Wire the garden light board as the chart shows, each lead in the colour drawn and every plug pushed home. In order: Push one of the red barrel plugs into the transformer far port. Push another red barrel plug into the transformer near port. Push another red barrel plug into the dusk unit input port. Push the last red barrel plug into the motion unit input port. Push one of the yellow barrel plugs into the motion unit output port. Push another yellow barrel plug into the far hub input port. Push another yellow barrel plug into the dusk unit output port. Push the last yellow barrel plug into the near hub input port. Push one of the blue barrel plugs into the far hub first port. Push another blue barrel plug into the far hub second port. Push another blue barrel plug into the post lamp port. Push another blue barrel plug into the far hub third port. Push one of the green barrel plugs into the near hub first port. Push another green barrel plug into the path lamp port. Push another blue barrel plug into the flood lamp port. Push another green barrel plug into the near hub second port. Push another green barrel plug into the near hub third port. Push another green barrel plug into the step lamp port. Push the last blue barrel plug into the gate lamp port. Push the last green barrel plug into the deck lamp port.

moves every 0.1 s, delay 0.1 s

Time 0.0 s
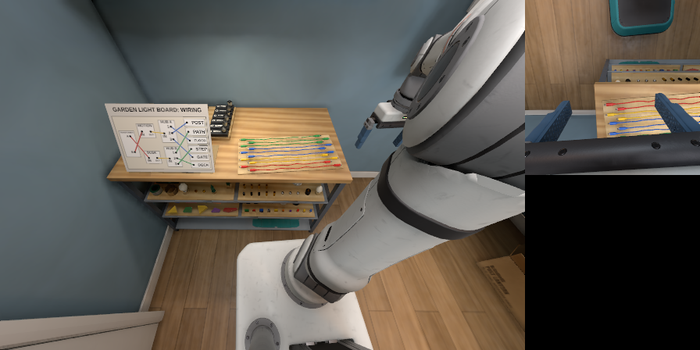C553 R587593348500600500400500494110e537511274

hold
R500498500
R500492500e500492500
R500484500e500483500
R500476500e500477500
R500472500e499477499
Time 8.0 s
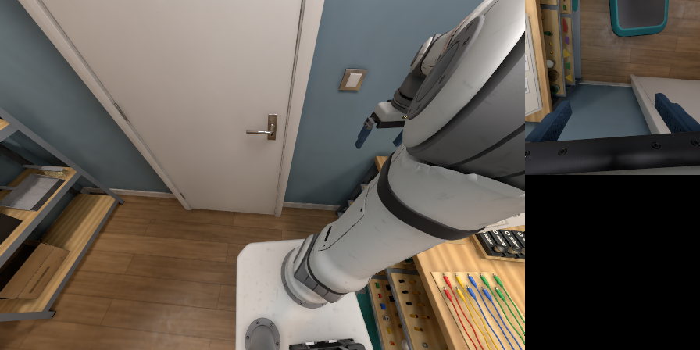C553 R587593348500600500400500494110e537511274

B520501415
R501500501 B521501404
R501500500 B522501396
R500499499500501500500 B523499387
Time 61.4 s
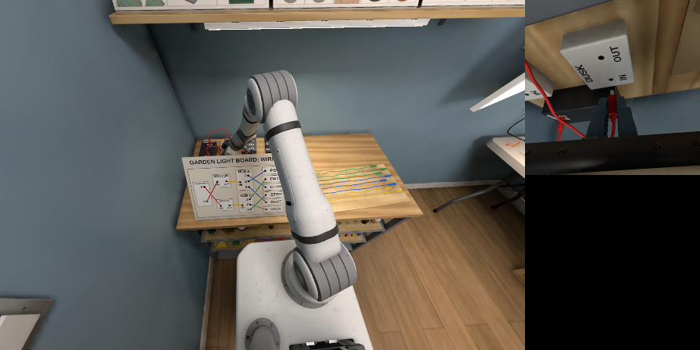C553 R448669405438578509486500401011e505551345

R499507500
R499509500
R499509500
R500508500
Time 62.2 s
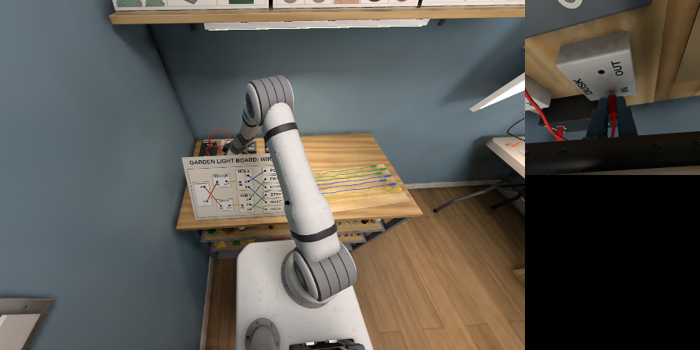C553 R447675405438578509486500401011e503555348

R500515500
R499514500
hold
R499507500
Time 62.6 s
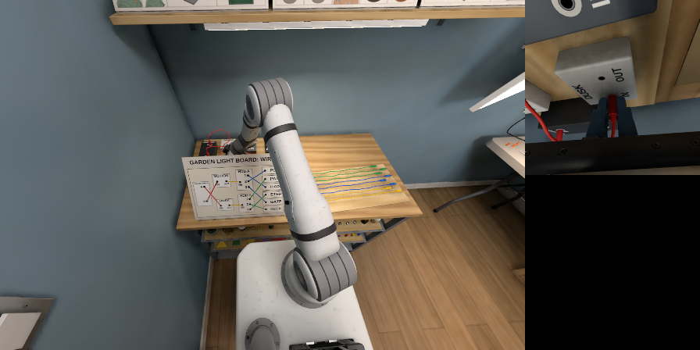C553 R447676406436576509486501401011e503557349

R500503500
R500502500
hold
hold
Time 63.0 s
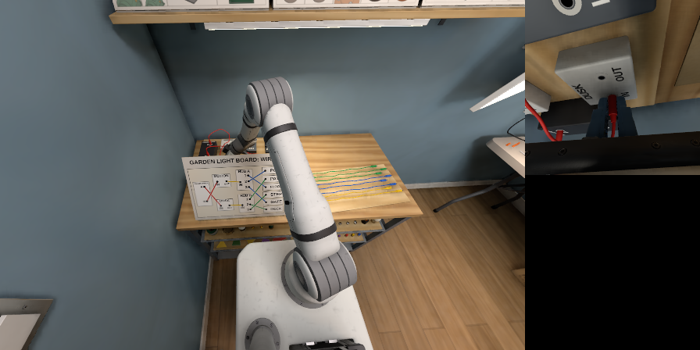C553 R447676405437577509486500401011e503556348

R500501500500500500510
R501498500500500500508
R508487499
R518474499500499498500
R533468502499498490500
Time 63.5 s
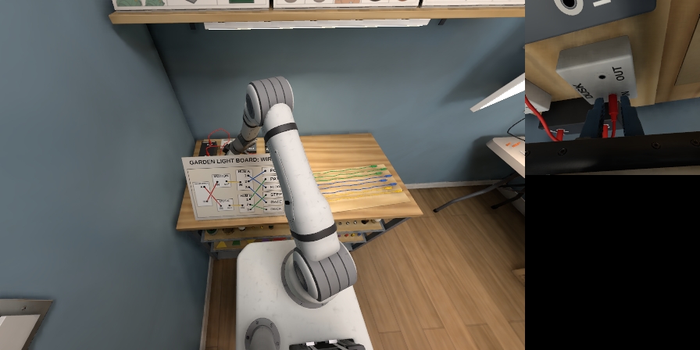C553 R450673405437577509486500401021e506552346

R544470507498498480500
R546481512497498473500
R544491515497497469500
R541500515498497467500
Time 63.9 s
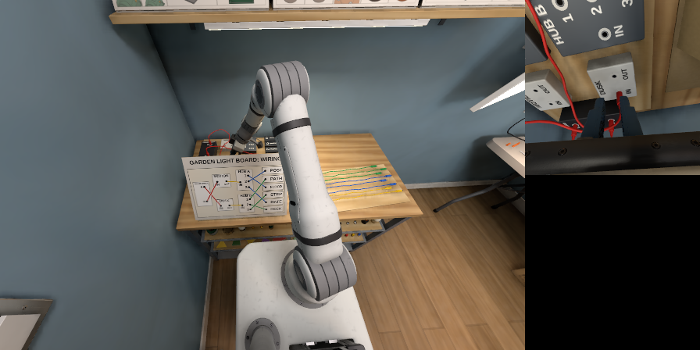C553 R466663408460592504489500401019e509545342

R538504514499497465500
R536506512499497464500
R533507512499497464500
R532507512500497464500
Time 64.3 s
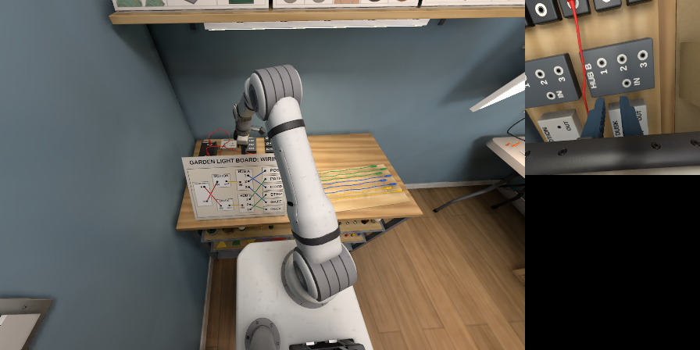C553 R481664413505600501495501400019e503551344

R531507511500497464500
R529507511500497464500
R527508511500497464500
R524507509501497466500
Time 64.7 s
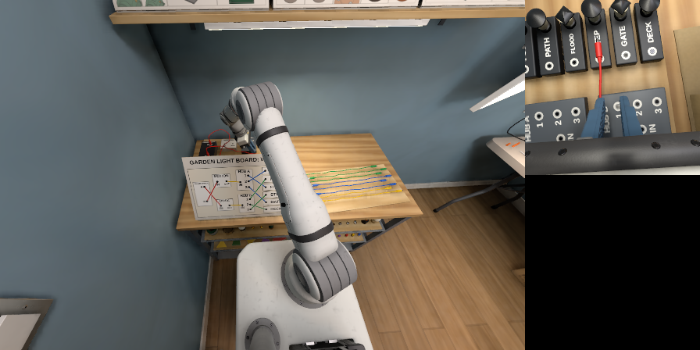C553 R492667417546589500499501400019e497561348

R522505508501497470500
R517504506500498476500
R512503504500498482500
R506502502500499490500
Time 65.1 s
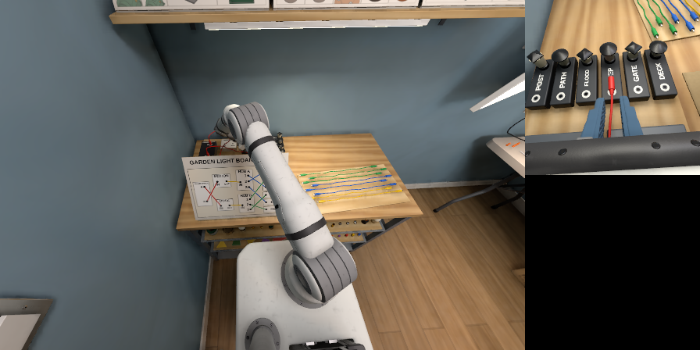C553 R501669420577564502503500400019e489576353

hold
R501500499500500499500
hold
hold
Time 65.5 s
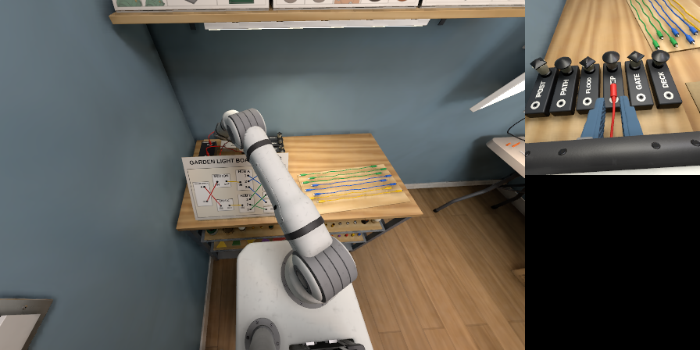C553 R502669421583556503504500400019e488580353

R510506500
R520512501500501500500
R525514501
R521513501500501500500
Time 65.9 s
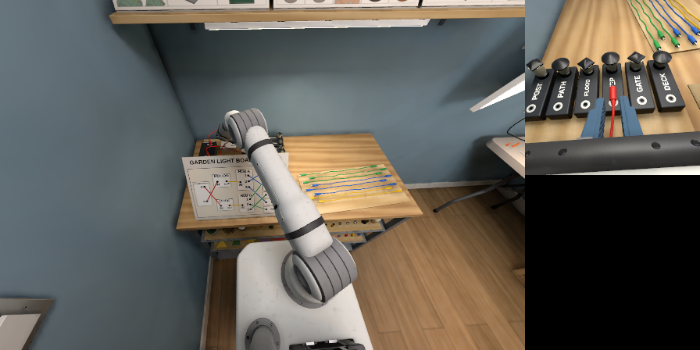C553 R506672421583556503504500400019e490580355

R514511500
R510510500500501500500
R507510500
R505509500
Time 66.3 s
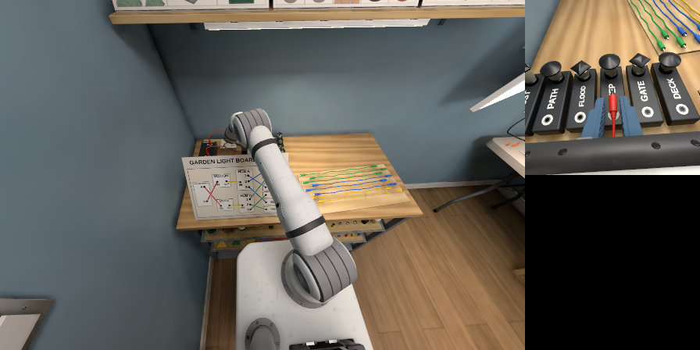C553 R512676421583556502502500400019e493582356

R502506499
hold
R500501500500500500481
hold
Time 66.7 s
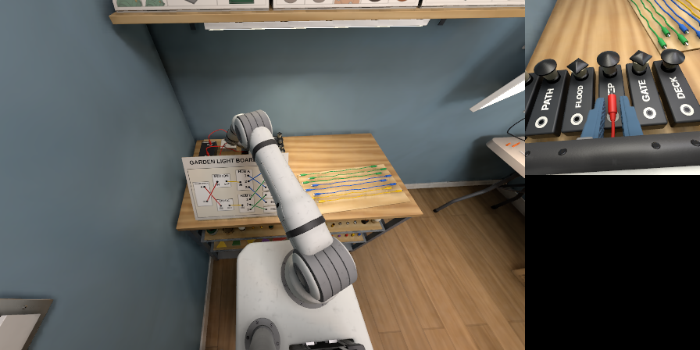C553 R514679421583556501502500400019e493584357

R500501500
hold
hold
hold
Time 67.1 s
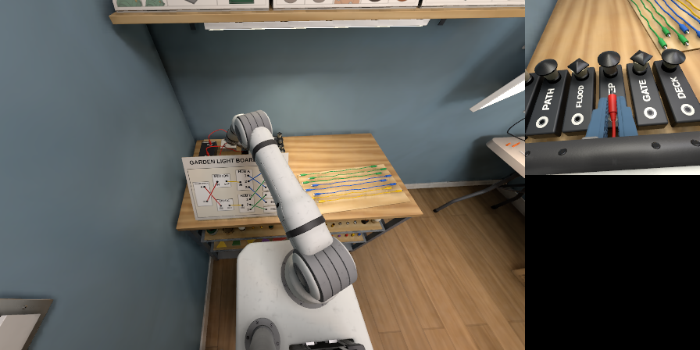C553 R514679421583556502502500400011e493584357

R495491502500500508500
R488480505500501517500
R481469508500502527500
R477468510500503532500
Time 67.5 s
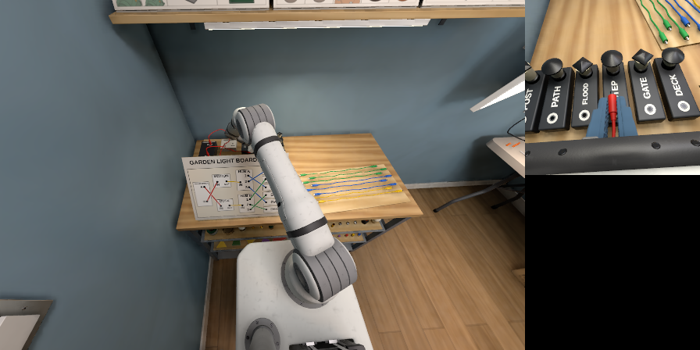C553 R511674422574567501501500400011e495578356

R473470513500503536500
R471474514500503537500
R469480516501503537500
R467486518502504537500
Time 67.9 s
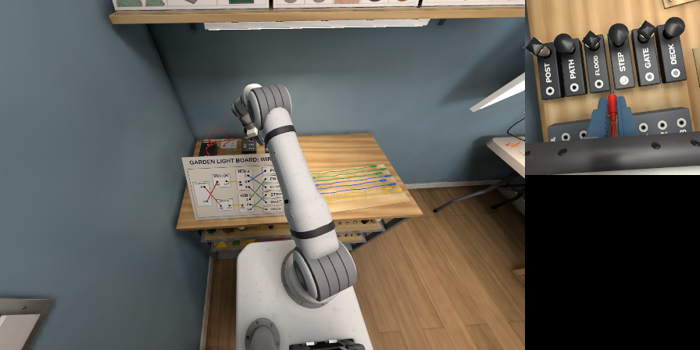C553 R500663427534594499497501400011e504562352

R465492520502504537500
R463497521502504537500
R459502521502504536500
R454508520503505535500
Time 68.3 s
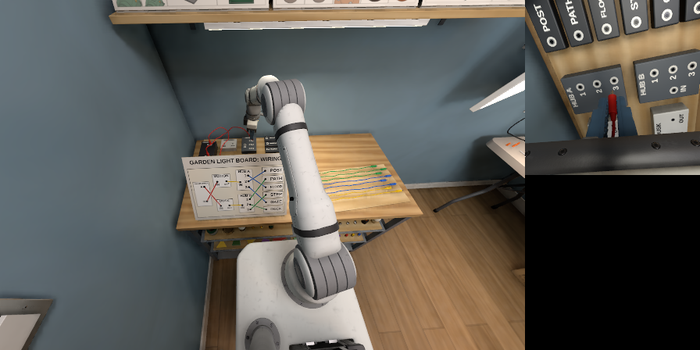C553 R486660435485599502490501400011e512559353

R446517517503505531500
R440525512503505524500
R437522506502503515500
R441513501501501508500
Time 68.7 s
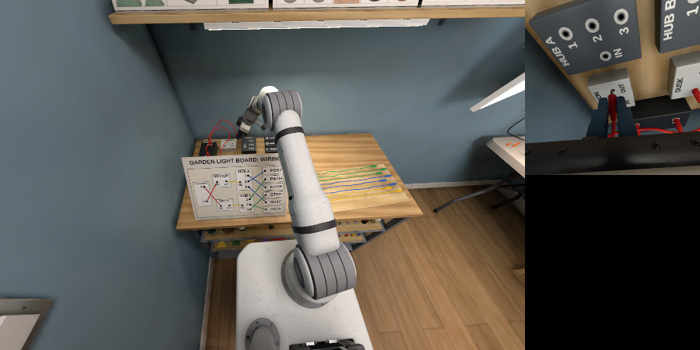C553 R461668442449586509483500401011e510571359

R453503499
R467499498
R483498499
hold
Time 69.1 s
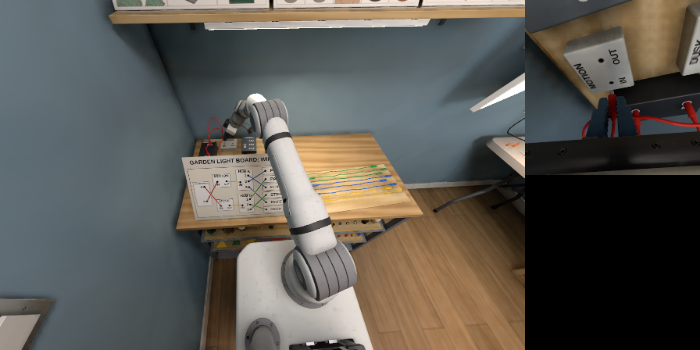C553 R447668442447584509483500401011e504576359

hold
hold
R500504500
R500508501
R500511502
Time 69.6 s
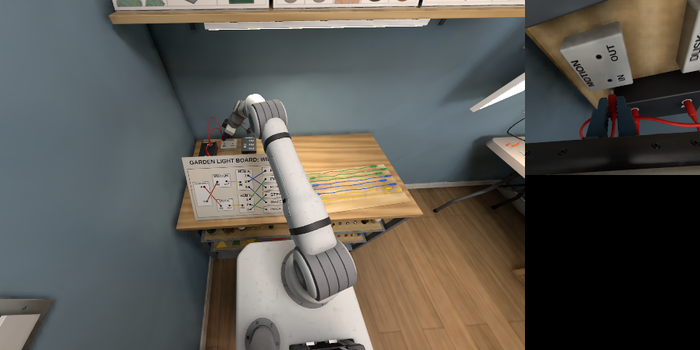C553 R447669442447584509483500401011e503577359

R500509502
R500508500
R500509499
R500510499
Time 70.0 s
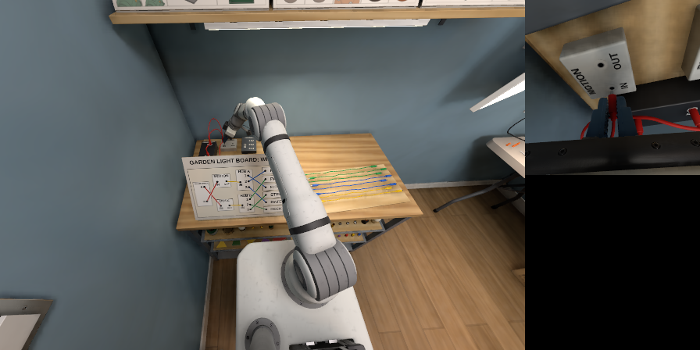C553 R447673443447584509483500401011e503579360

R500511500
R501514500
R501516500
R500515500500501499500
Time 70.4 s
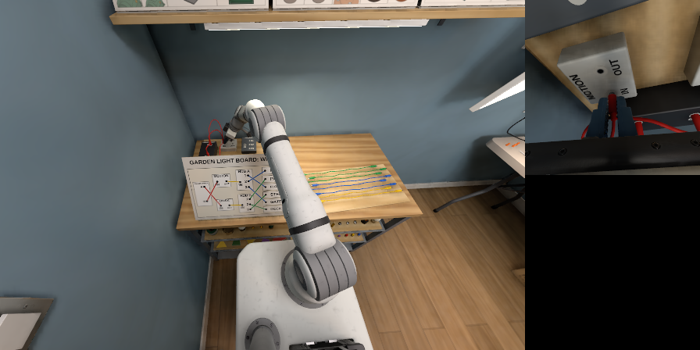C553 R446675443446583509483500401011e503581361

R499510500
R499507500
R500504499
R500503499
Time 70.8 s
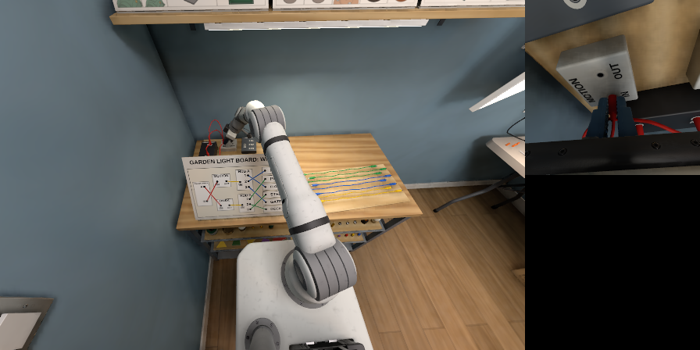C553 R446676443445583510483501402011e503581361

hold
hold
R500501500500500499510
R501498499500500500508
R507486498
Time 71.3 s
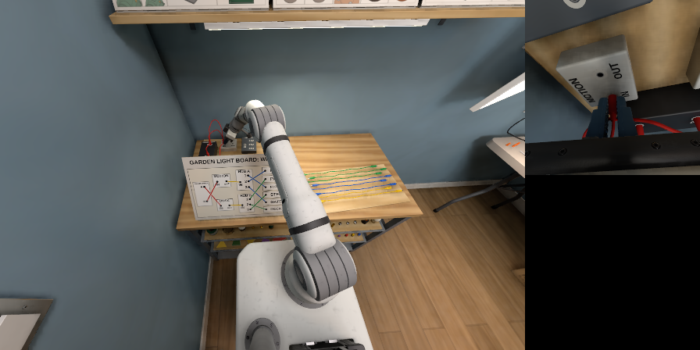C553 R447676443446584510482501402011e503581360

R516472497499501500500
R531461491495506500500
R544461485489511500500
R554466479483516500500
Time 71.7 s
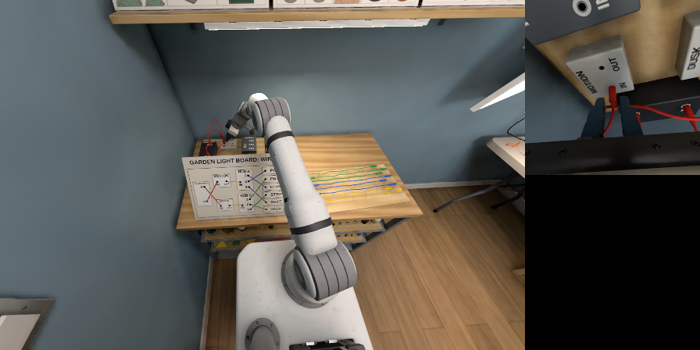C553 R453667441446584510479498402019e507572358

R559474475479519500500
R561480473477522500500
R562481472475523500500
R562483470475523500500
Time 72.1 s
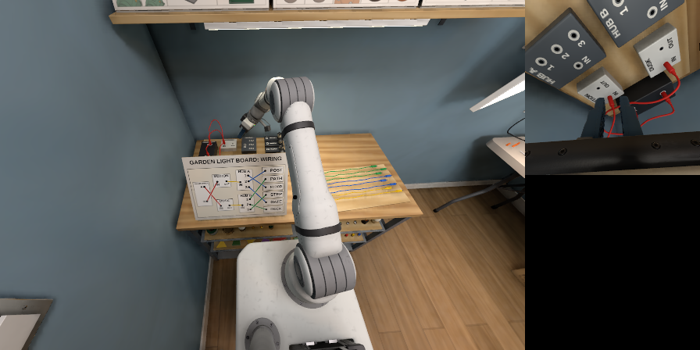C553 R475655432447585502456474414019e519557353

R561486468474523500500
R558491466474524500500
R556494465473524500500
R554497463473524500500
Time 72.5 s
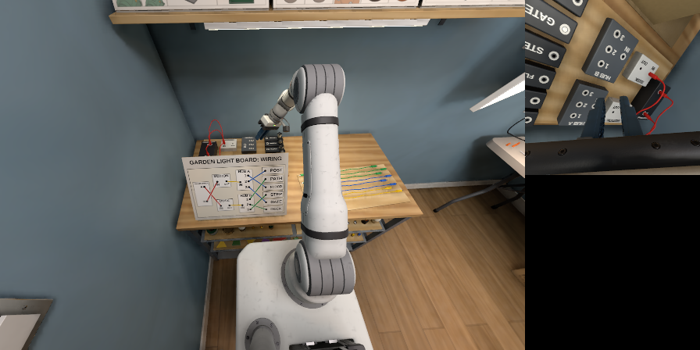C553 R502649417444582490430447452019e535547347

R552499462473524500500
R551502462473525500500
R550503462474525500500
R550503462474524500500
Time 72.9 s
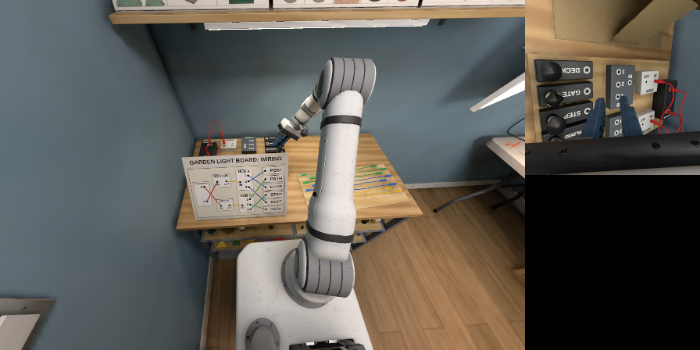C553 R520649404439577482423437493019e544544344

R549502462474524500500
R549503463473524500500
R549504463473524500500
R550507463474524500500
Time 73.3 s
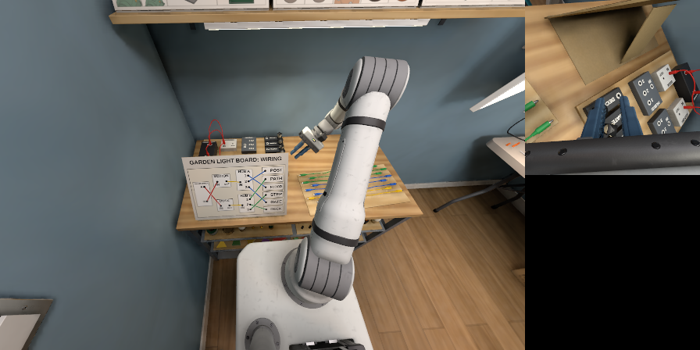C553 R539650388431569478429443541019e558543340

R550510462474524500500
R549517462475524500500
R548525463476523500500
R545534465478521500500
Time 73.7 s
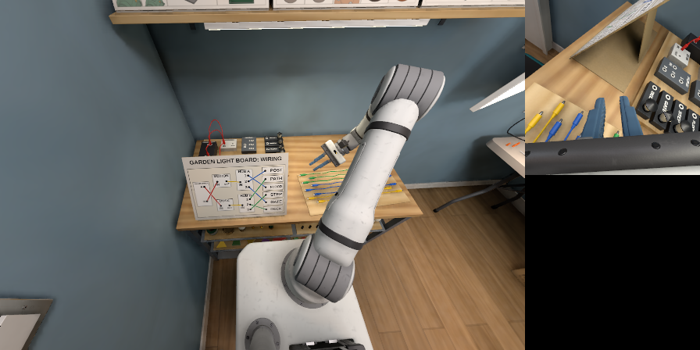C553 R561655371422560480454467582019e577548335

R542539467480518500500
R537541470482515500500
R532539474485513499500
R523532481489510499500
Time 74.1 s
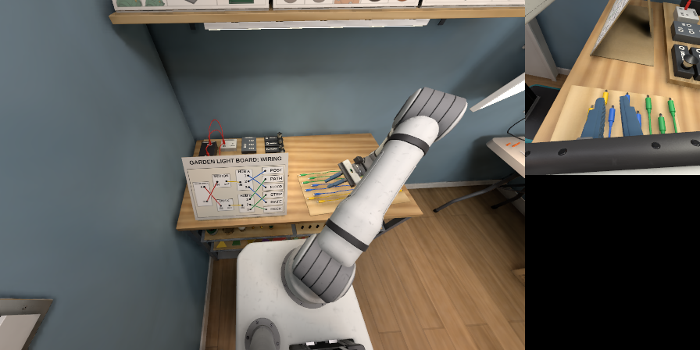C553 R577670358417554485477492597019e594561333

R516522487493507499500
R508511494
R503504497
hold
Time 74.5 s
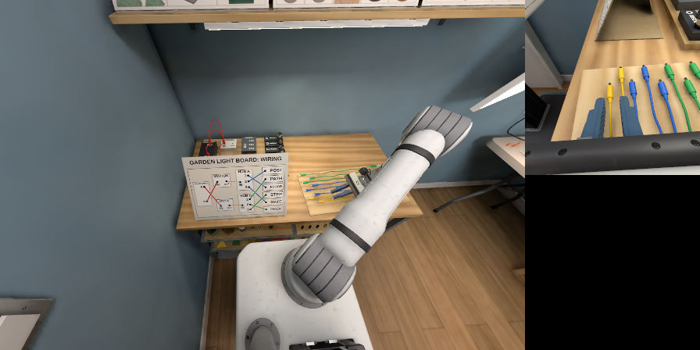C553 R582678354416553487485500599019e599566331

R500500500500500500500
hold
R494503499
R484508496
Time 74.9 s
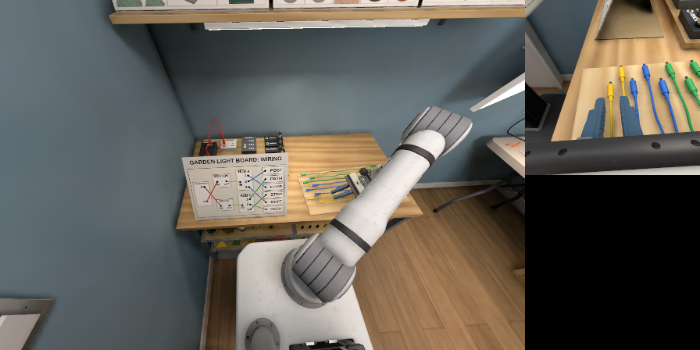C553 R582678354416553487485500599019e599566331

R478512494500501500500
R478513494
R483512495
R488510496
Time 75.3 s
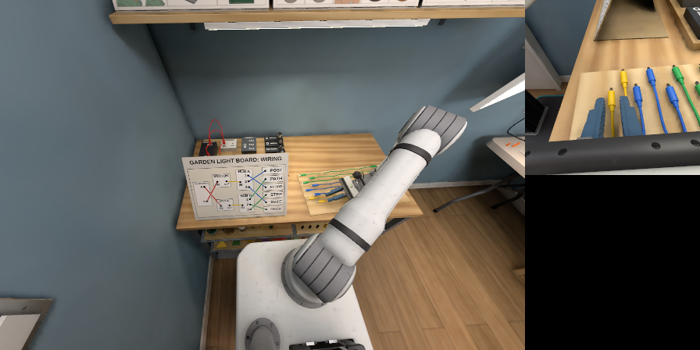C553 R574683351416553488486500599019e597567334

R492510498
R494510499
R496508500
hold
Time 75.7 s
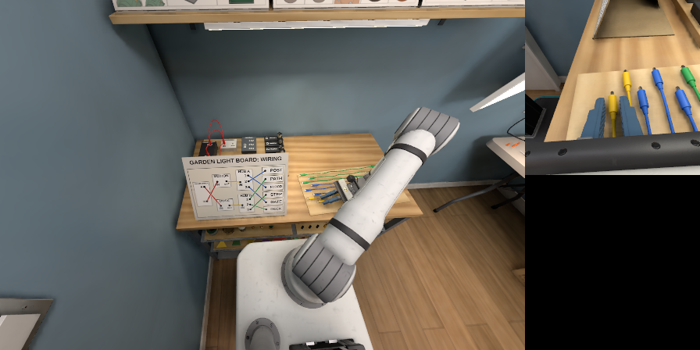C553 R571687351416553488486500599019e597569335

hold
R500501500500500500481
hold
hold
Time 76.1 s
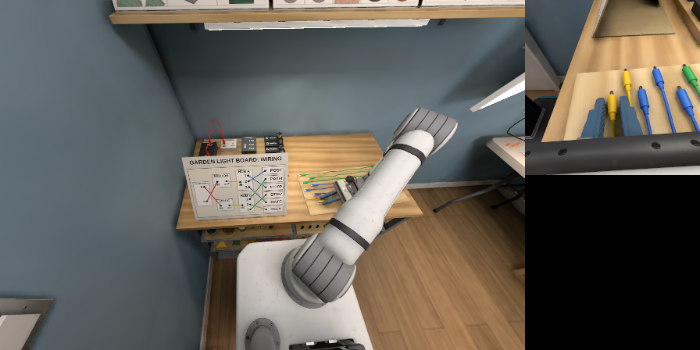C553 R571687351416553488486500599018e597569336

hold
hold
hold
R501497500
R502491501
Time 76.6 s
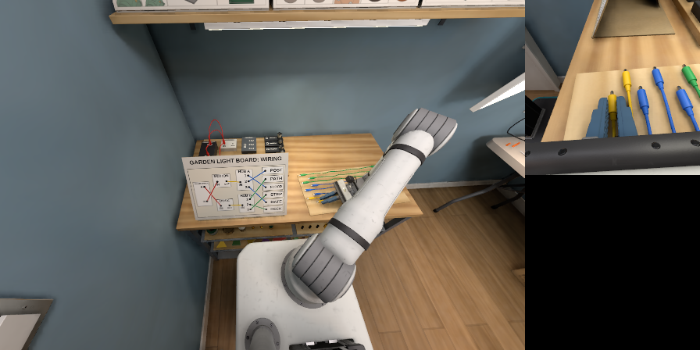C553 R571687351416553488486500599011e597569336

R504484501501500499500
R506478501502500498500
R510472501504499496500
R515466501506498495500
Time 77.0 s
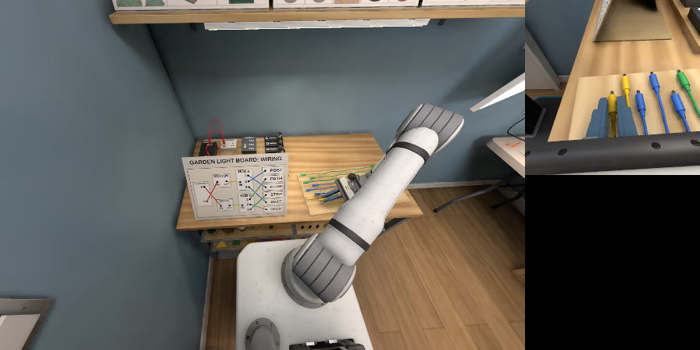C553 R572682351417554489486499599011e596564333

R521460502509498493500
R526455503512497492500
R532450504514496490500
R537446505516495489500
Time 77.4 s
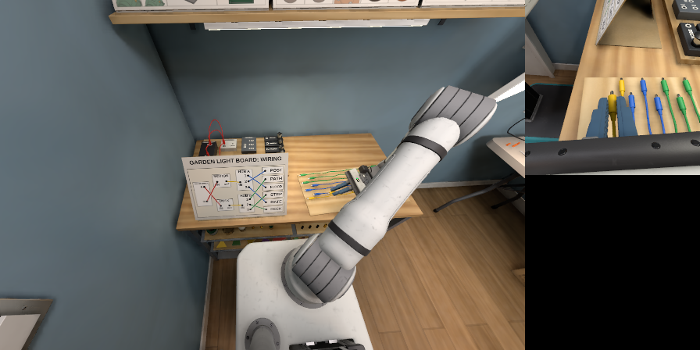C553 R580667352423563493483489598011e591549324

R543443505519494488500
R547442506521494488500
R551443507522493488500
R554445508523491489500
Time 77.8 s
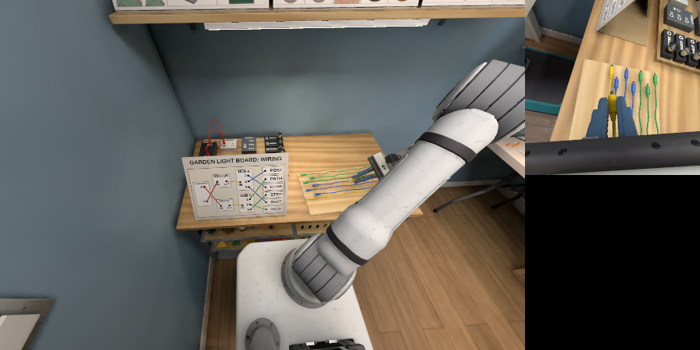C553 R599641354436576508470466589011e583532307

R556447509524490490500
R557448509524489491500
R555448509525488491500
R552448508525486492500
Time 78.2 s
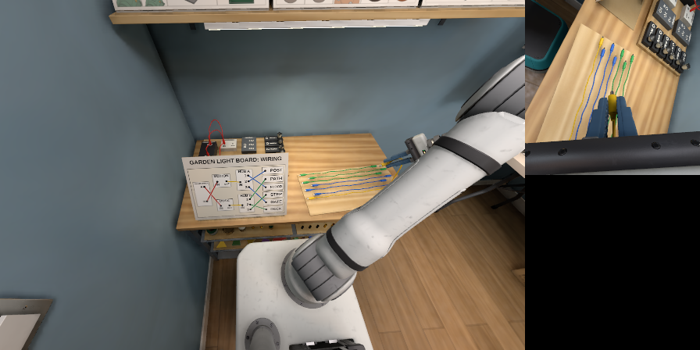C553 R619622357444580523455447572011e583530301

R543450508525485493500
R534452509524484495500
R520456510524483496500
R508460510523483496500
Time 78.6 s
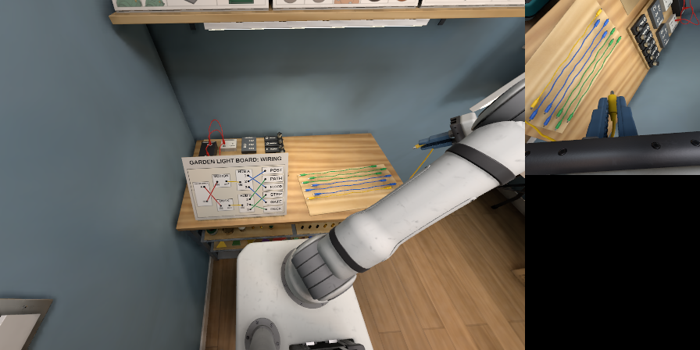C553 R637602360446575539437434540011e589532298

R493465510522483497500
R480468509520483497500
R466472510519484498500
R454476510518484498500
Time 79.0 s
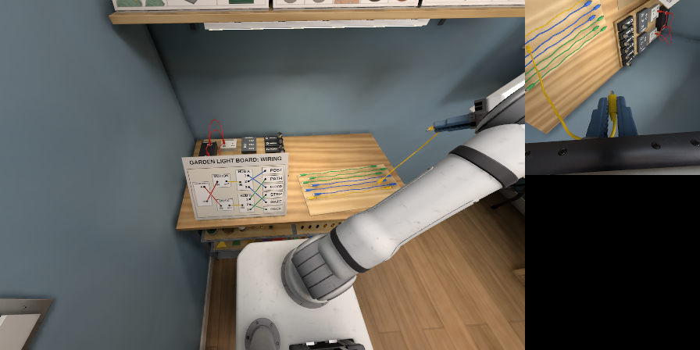C553 R636587364440565546428431502011e589532297

R441481510516485499500
R432485510514486500500
R426488510512487500500
R423490510511488500500
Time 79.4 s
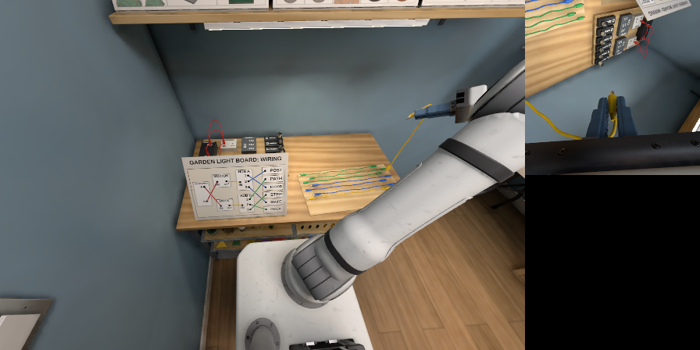C553 R614579368432556547429436472011e577524295

R422492510510488500500
R422492510510488501500
R422493510510489501500
R422493511510489500500
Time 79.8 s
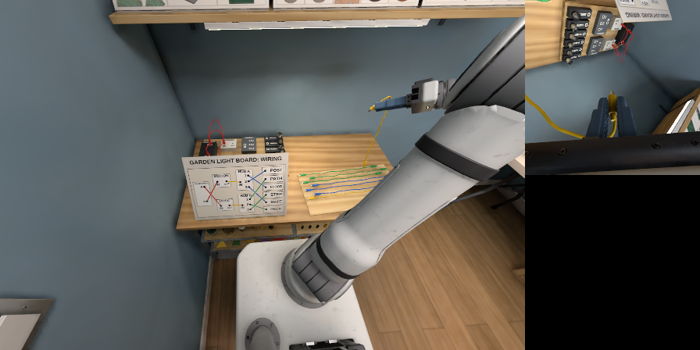C553 R583575373424549543435442451011e560517292

R422493512510489500500
R423494513510488500500
R425497514510488501500
R428500515510489501500
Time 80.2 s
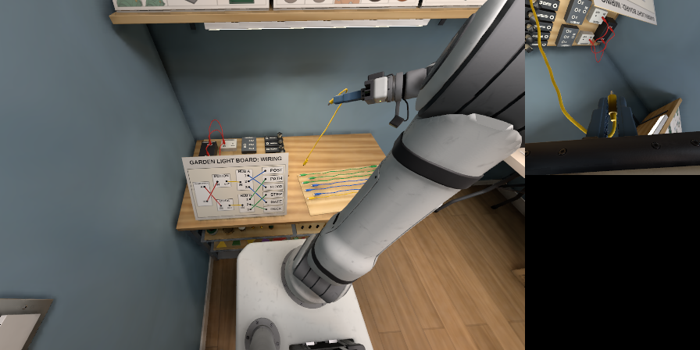C553 R552573378418544537444450434011e548513288

R434504516509490501500
R440507516508491501500
R448510515507492501500
R455510514507493500500
